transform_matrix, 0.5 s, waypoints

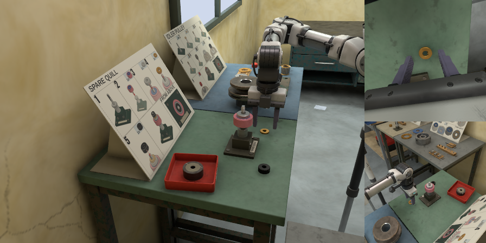R 597 63 32, 0 0 -100, -94 35 0, 53. Camera 820 976 545, 4 -88 -47, -100 -2 -6
matrix: -0.347 -0.938 -0.003 0.597 -0.938 0.347 0.000 0.063 0.001 0.003 -1.000 0.032; gripper: 0.053

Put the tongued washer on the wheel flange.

matrix: -0.347 -0.938 -0.003 0.597 -0.938 0.347 0.001 0.063 0.000 0.003 -1.000 0.012; gripper: 0.043
